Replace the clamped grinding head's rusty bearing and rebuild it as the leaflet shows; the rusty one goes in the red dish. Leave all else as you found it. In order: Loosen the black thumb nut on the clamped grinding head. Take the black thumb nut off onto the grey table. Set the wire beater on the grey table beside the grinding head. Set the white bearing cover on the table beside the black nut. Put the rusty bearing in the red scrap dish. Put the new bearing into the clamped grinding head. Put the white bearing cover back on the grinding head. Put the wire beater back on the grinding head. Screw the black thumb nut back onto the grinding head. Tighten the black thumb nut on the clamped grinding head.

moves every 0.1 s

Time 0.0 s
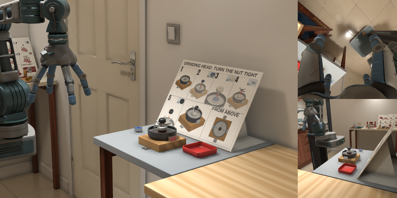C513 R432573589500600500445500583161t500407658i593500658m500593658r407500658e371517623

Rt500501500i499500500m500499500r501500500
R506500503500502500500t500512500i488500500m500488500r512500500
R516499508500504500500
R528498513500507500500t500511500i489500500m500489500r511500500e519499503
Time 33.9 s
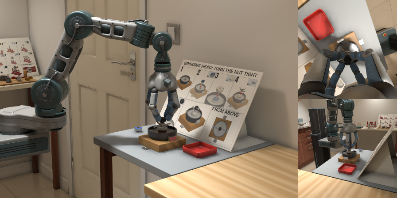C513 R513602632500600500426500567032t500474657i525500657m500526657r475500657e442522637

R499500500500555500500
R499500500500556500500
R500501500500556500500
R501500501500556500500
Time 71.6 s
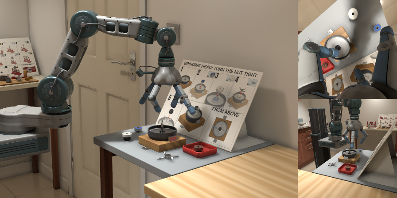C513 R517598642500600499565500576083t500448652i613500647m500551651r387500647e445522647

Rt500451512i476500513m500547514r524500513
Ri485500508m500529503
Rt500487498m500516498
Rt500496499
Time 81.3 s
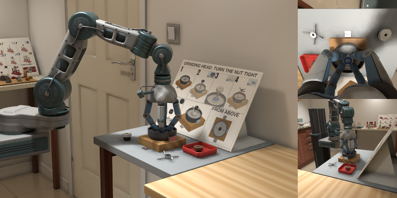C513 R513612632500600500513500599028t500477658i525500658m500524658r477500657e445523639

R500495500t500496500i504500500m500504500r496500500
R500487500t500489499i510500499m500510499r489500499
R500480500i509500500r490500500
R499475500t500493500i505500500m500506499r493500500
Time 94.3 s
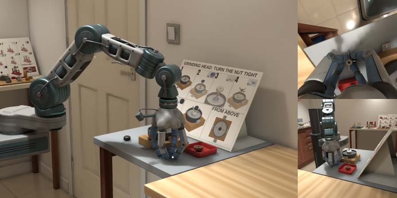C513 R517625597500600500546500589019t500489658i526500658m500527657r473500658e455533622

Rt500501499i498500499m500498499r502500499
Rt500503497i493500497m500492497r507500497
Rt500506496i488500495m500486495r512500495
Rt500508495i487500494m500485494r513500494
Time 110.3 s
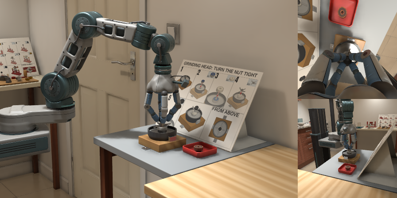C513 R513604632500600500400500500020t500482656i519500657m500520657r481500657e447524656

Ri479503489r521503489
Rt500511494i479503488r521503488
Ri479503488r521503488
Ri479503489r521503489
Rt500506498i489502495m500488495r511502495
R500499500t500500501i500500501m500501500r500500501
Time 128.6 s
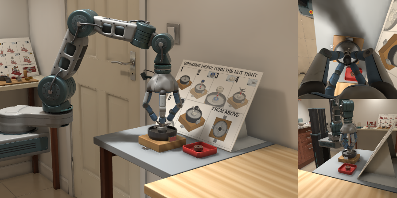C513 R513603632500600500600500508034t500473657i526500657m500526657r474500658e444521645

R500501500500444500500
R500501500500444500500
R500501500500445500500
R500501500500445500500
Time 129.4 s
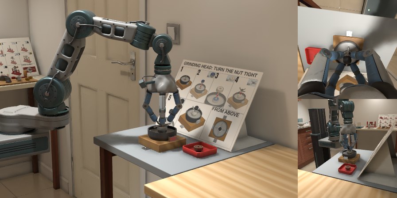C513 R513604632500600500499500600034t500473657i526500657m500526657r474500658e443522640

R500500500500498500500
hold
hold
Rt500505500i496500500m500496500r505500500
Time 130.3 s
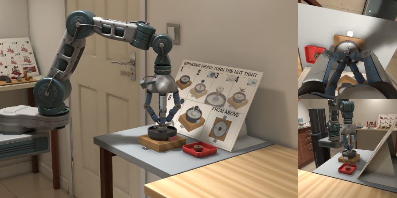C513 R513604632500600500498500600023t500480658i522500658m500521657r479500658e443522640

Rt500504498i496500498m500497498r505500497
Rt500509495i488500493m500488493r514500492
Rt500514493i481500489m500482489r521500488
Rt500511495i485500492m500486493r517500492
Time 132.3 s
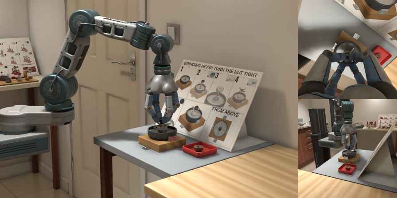C513 R513604632500600500542500409020t500481657i520500657m500520656r481500657e445522650

R500499500500556500500
R500499500500556500500
R500499500500556500500
R500499500500556500500
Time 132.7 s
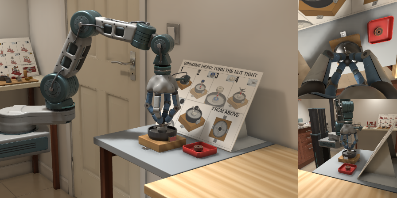C513 R513604632500600500454500411020t500481657i520500657m500520656r481500657e446522653

R500499500500555500500
R500499500500555500500
R500499500500556500500
R500499500500556500500
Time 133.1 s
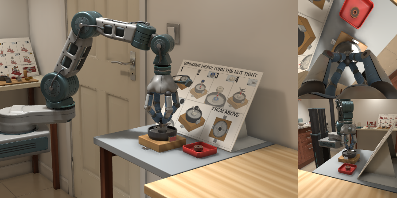C513 R513604632500600501404500472020t500481657i520500657m500520656r481500657e446523655

R500499500499544500500
R499499500499522500500
hold
hold
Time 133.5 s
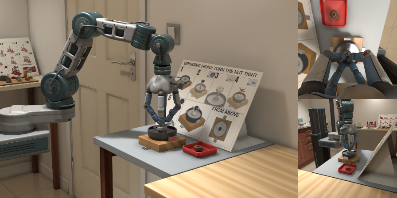C513 R513604632500600500401500511020t500481657i520500657m500520656r481500657e446524656

Rt500510495i484500491m500484492r517500491
R500497500t500504499i494500498m500495498r506500498
Rt500499500i501500500m500501500r499500500
R500496500500497500500t500497500i503500500m500503500r497500500
R499496500500478500500t500495499i505500499m500504499r495500499
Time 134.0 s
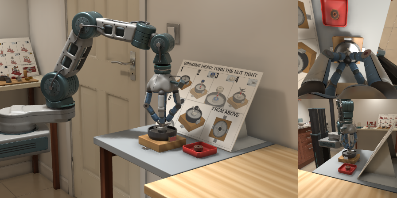C513 R513603632500600500400500506025t500478657i522500657m500522657r478500658e446524656

R499498500500458500500
R500500500500448500500t500497500i503500500m500502500r496500500e498497491
R501500500500446500500t500498501m500502501
R500501499500446500500i501500501
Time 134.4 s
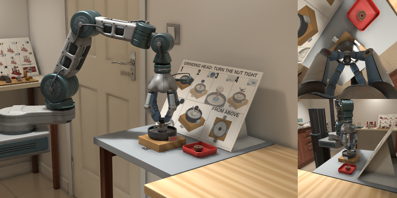C513 R513603632500600500422500437032t500474657i526500657m500525657r474500657e446522654

R500500500500446500500
R499500500500446500500
R499500500500446500500m500501500
R500500500500446500500
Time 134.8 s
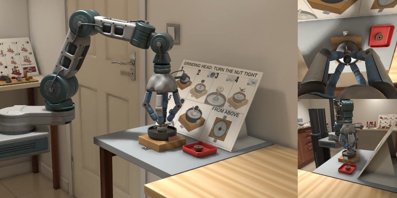C513 R513603632501600500490500401033t500474658i526500658m500526657r474500657e445522651

R500500500500446501500
R500500500500446501500
R500500500500446500500
R500500500500446500500
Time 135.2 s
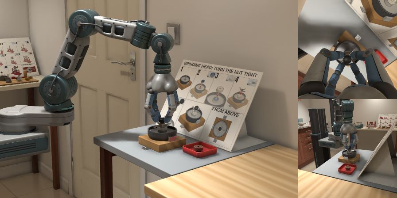C513 R513603632500600500563500422034t500474658i526500658m500526657r474500657e444521649

R500500500500446500500
R500501500500446500500
R500501500500446500500
R500501500500446500500
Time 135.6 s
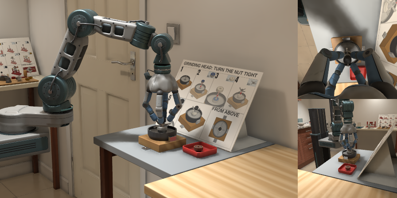C513 R513603632500600500598500480034t500474658i526500658m500526657r474500657e444521646

R500501500500446500500
R500501500500446500500
R500501500500446500500
R500501500500446500500
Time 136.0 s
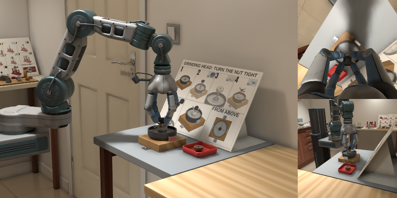C513 R513604632500600500578500563034t500474658i526500658m500526657r474500657e444521643

R500501500500446500500
R500501500499446500500
R500501500499446500500e498501491
R500500500500446500500
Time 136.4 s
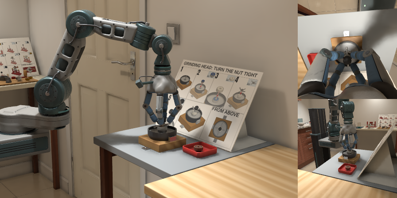C513 R513604632500600500510500599034t500474658i526500658m500526657r474500657e443522640

R500500500500450500500
R500500501500468500500
R500500501500487500500
hold
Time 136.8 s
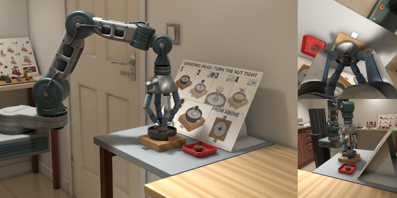C513 R513604632500600500471500596034t500474658i526500658m500526657r474500657e443522638

hold
hold
Rt500505500i495500500m500496500r505500500
hold
Rt500505500i495500500m500496500
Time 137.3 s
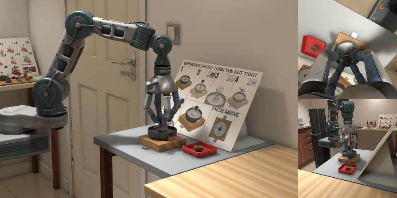C513 R513604632500600500472500596027t500478658i523500658m500524657r478500657e443522638

Rt500505500i495500500m500496500r505500500
Rt500503500i495500500m500496500r505500500
Rt500500499i499500500m500496500r500500499
Rt500505498i494500497m500495498r506500497
Rt500513494i482500491m500485492r517500491
Rt500520490i473500484m500475485r527500485
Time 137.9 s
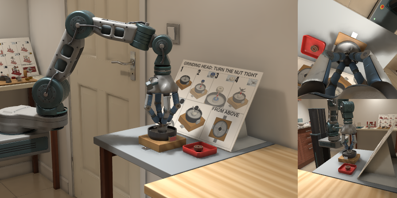C513 R513604632500600500472500596022t500480658i520500658m500521657r479500657e443522638

Rt500520489i470500482m500472483r530500482
R500500500500513500500
R500500500500535500500
R500500500500551500500
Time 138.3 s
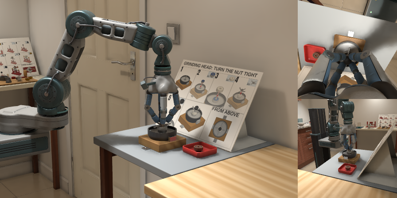C513 R513604632500600500494500600019t500481657i519500657m500520657r481500657e443522639

R500500500500556500500
R500499500500557500500
R500499500500557500500
R500500500500557500500
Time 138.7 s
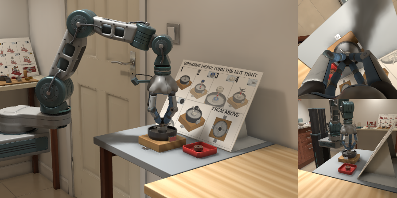C513 R513604632500600500576500565019t500481657i519500657m500520657r481500657e444522642

R500500500500557500500
R500500500500557500500
R500500500500558500500
R500500500500558500500
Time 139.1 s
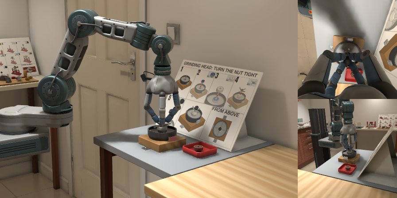C513 R513604632500600500599500488019t500481657i519500657m500520657r481500657e444521645

R500500500500557500500
R500500500500557500500
R500500500500557500500
R500500500500557500500
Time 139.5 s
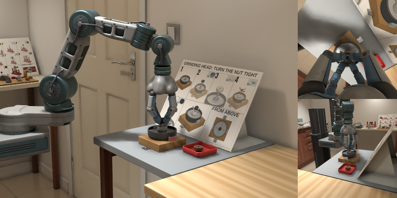C513 R513604632500600500558500419019t500481657i519500657m500520657r481500657e445522649

R500500500500557500500
R500500500500557500500
R500500500500557500500e500500504
R500500500500557500500
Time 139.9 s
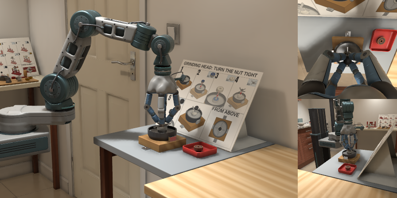C513 R513605632500600500479500402019t500481657i519500657m500520657r481500657e446522651

R500500500500557500500
R500500500499550500500
R499499500499538500500
R499499500500528500500
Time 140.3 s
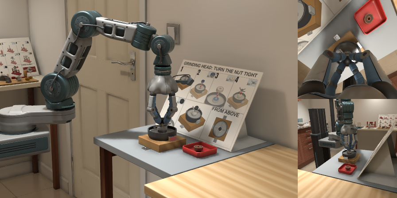C513 R513605632500600500424500435019t500481657i519500657m500520657r481500657e446523653

R499500500500524500500
R499500500500524500500
R499499500500524500500
R499499500500524500500
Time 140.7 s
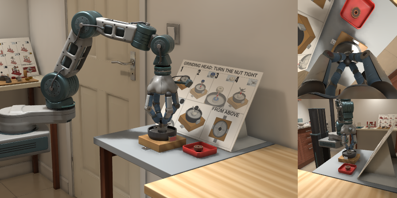C513 R513605632500600500407500464019t500481657i519500657m500519657r481500657e446523654

R499500500500525500500
R499500500500520500500
hold
R499500500500504500500
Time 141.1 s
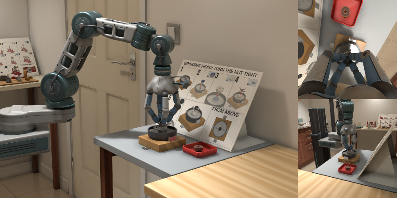C513 R513605632500600500401500484020t500482657i519500657m500520657r481500657e446523655

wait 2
Rt500514493i477499487m500478487r522499488
Rt500505498i492500496m500492496r508500496
Rt500499500i501500500m500501500r499500500
Rt500497500i503500500m500503500r497500500
Rt500495500i505500500m500505500r495500500
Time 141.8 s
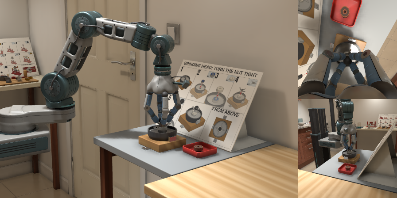C513 R513604632500600500401500485024t500479657i522500658m500522657r479500657e446523655

Rt500487500i513500500m500513500r487500500
Rt500486500i512500500m500509500r489500500
Rt500491500i508500500r493500500
Rt500498500i502500500
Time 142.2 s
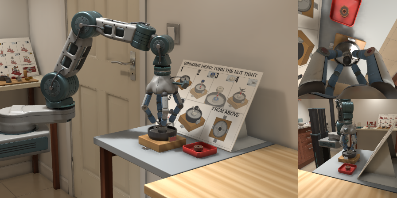C513 R513605632500600500401500485047t500466657i533500658m500532657r468500657e446523655

hold
R500497500
R500487500t500501500
R499475499500499500500
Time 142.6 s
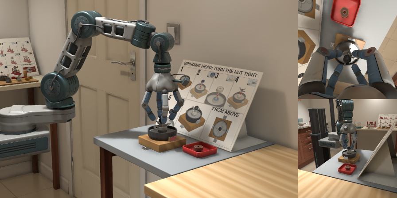C513 R513601632500600500401500485046t500467657i533500658m500532657r468500657e446523655

R496463497500493500500
R490457493500486500500
R480461485500483500500
R471471479500483501500
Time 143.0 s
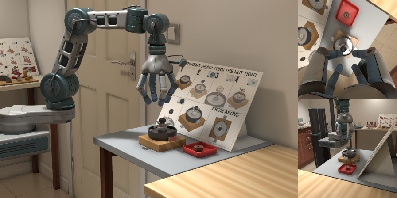C513 R507585628501600500406501466046t500468657i533500658m500532657r468500657e440520654

R471484479500486501500
R476494483500491501500
R487499490500495501500
hold
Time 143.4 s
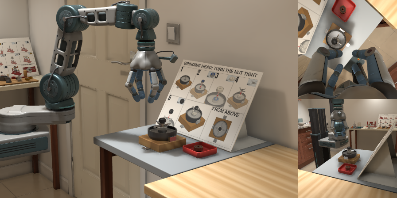C513 R499582621500600500411500455046t500468657i533500658m500532657r468500657e434518653

R500500500500500500500
hold
hold
hold
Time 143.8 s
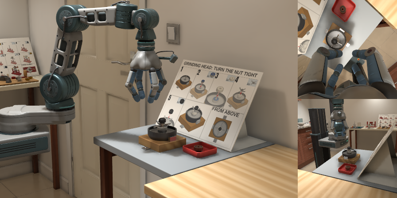C513 R499582622500600500411500455046t500468657i533500658m500532657r468500657e434518653

hold
hold
hold
hold
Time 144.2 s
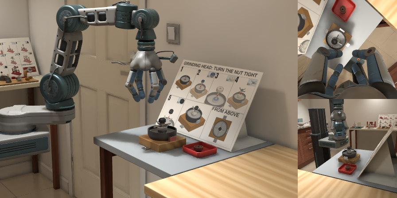C513 R499582622500600500411500455046t500468657i533500658m500532657r468500657e434518653

hold
hold
hold
hold
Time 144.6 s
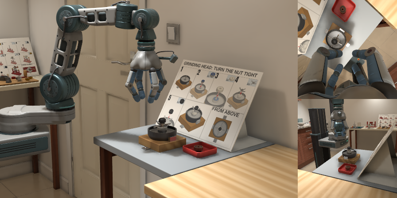C513 R499582622500600500411500455046t500468657i533500658m500532657r468500657e434518653

done
